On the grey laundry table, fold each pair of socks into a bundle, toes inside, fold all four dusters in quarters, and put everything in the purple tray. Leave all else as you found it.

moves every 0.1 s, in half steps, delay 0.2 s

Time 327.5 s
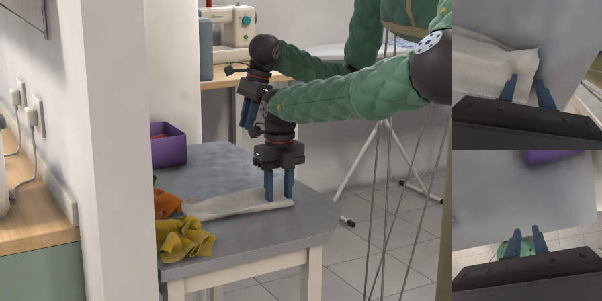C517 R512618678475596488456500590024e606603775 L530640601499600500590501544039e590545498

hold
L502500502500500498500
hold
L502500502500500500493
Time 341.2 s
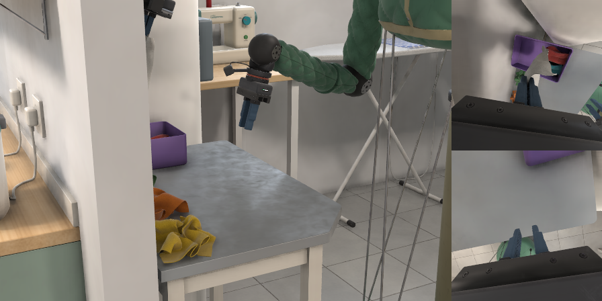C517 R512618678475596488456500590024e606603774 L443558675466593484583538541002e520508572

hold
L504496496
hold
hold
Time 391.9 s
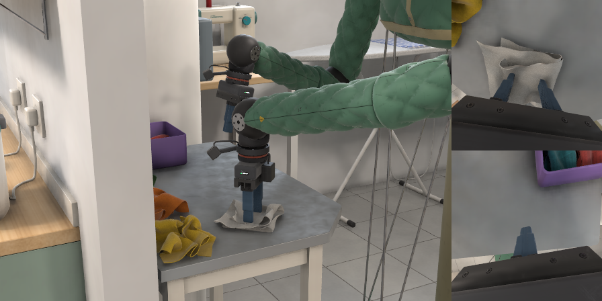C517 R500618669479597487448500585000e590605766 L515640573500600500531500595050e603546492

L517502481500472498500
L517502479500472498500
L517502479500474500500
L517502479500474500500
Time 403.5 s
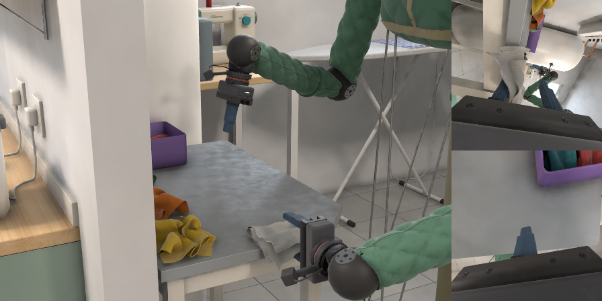C517 R500618668479597487448500585000e590605766 L531634544456503590498400502053e667575506

hold
hold
L502498502500500500491
L502502502500500500482
L502506504
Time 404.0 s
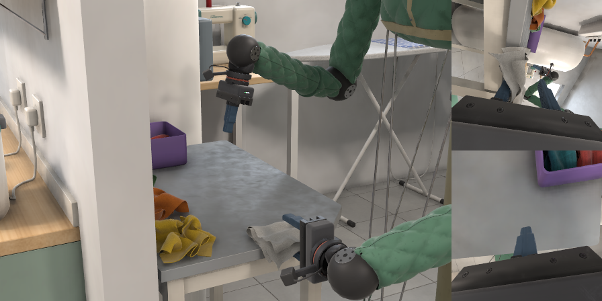C517 R500618668479597487448500585000e590605766 L531634543456504590498400503048e667575506

L502510504500500502491
L502512502
L500512502500500500491
L500508502e486504502
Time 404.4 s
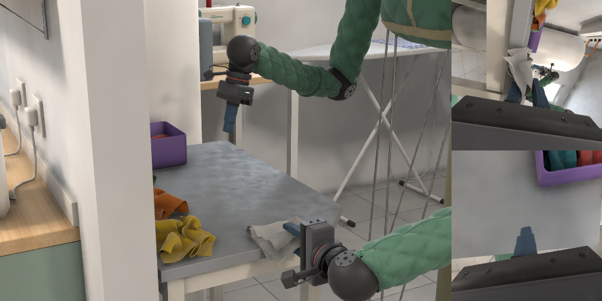C517 R500618668479597487448500585000e590605766 L531636544456504590498400503022e667576507

L500506502500500500494
L500506502
hold
L500500504
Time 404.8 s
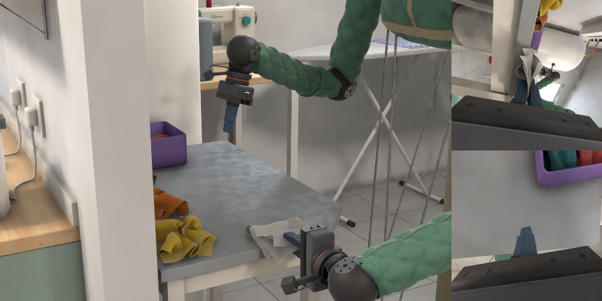C517 R500618668479597487448500585000e590605766 L531639543456503590499400503004e665577508

hold
hold
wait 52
L500490504492500496500
L500482506484500491500
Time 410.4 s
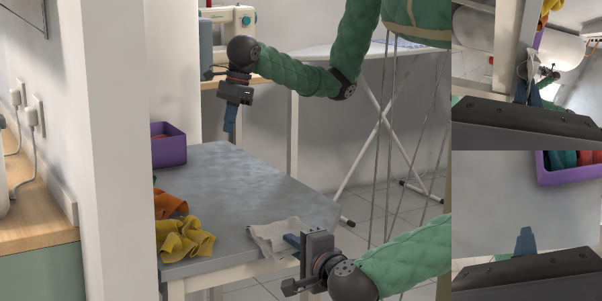C517 R500618668479597487448500585000e590605766 L531639543456503590499400503004e665577508

L500474506480500491500
L500470506480500491500
L500468506480500491500
L500468504480500491500
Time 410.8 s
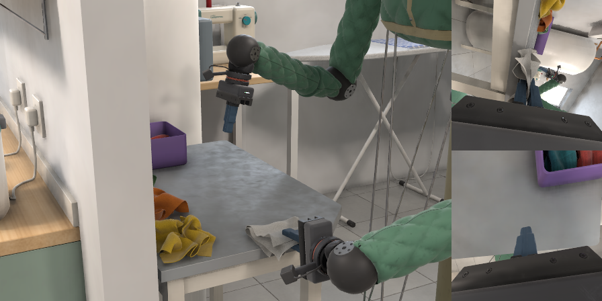C517 R500618668479597487448500585000e590605766 L531637544456513589494401512004e667572504

L500468504480500489500
L500466506480500489500e489450460
L498464508478504491500e481446457
L496462512474508491500
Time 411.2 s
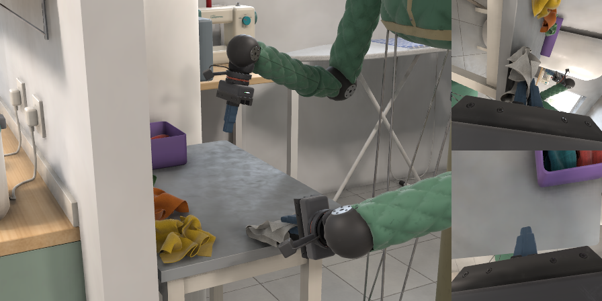C517 R500618668479597487448500585000e590605766 L530630545458531585486405528004e668562495

L494460514472510489500
L491456516470510489500
L489454520470508489500
L487454522472508491500
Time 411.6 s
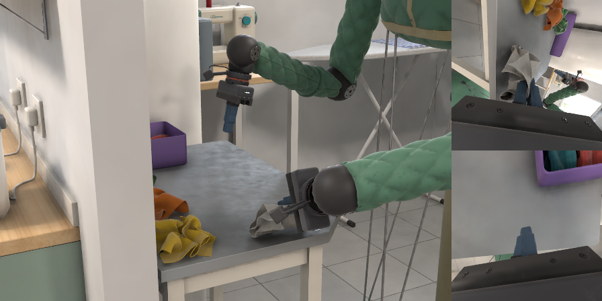C517 R500618668479597488448500585000e590605766 L529622547465549580481413546004e665550486

L485452524472510491500
L483452527472510489500
L481456527472510489500
L481458529472510489500
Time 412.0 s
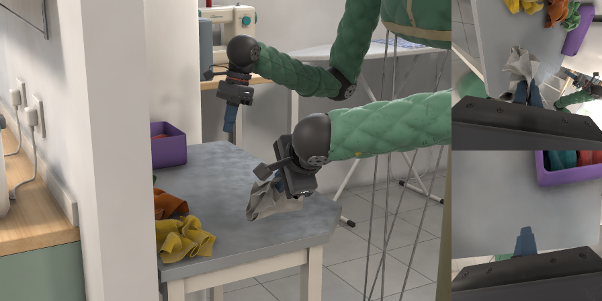C517 R500618668479597488448500585000e590605766 L525613551474567569479426564004e657540480

L479462531472510489500
L477464533472510491500
L477466535474516495500
L475466537476522499500
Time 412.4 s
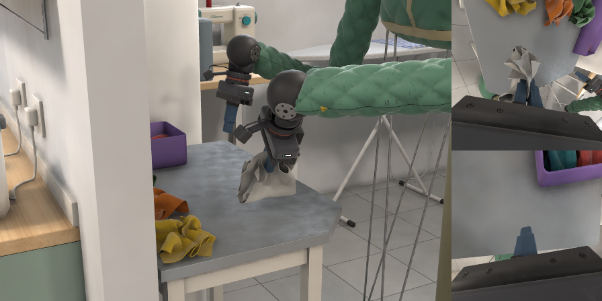C517 R500618668479597488448500585000e590605766 L521606556483580558479440577004e646539479

L473470541478526501500
L468470547478526503500
L464470553478526503500
L460470555478526501500
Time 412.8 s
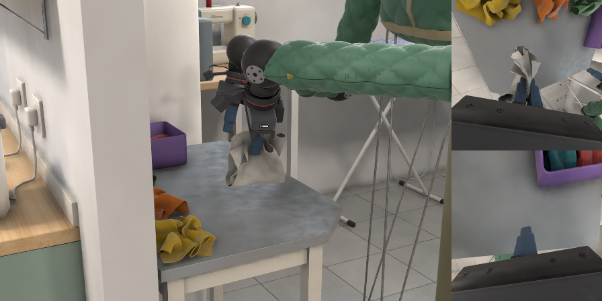C517 R500618668479597488448500585000e590605766 L515599565493590542493457590004e632541482

L458472557478526501500
L456474559478526503500e397504538
L456474561478526503500
L454474562478526503500
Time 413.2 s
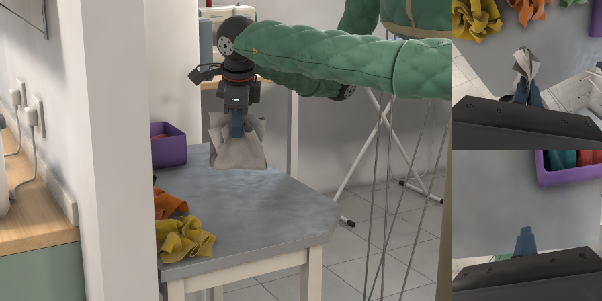C517 R500618668479597487448500585000e590605766 L506593576498596528511472595004e612545488

L454480562478526501500
L452484562478526501500
L452488562478526503500
L452490560478524503500
